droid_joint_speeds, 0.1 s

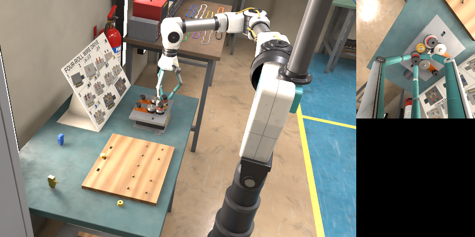R joints 86 79 -94 107 -94 82 -168, 425 -381 121, 0 0 -100, 96 28 0, 31, tips 0 -22 200, 19 11 199, -19 11 199. Torso joints 437. Camera 86 879 918, 17 -80 -57, -95 -29 12

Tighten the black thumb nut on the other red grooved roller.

[0.00, -0.01, 0.01, -0.01, 0.00, 0.01, 0.00, 0.84, 0.000, 0.021, 0.006, -0.021, -0.010, 0.005, 0.015, -0.011, 0.005, 0.000]
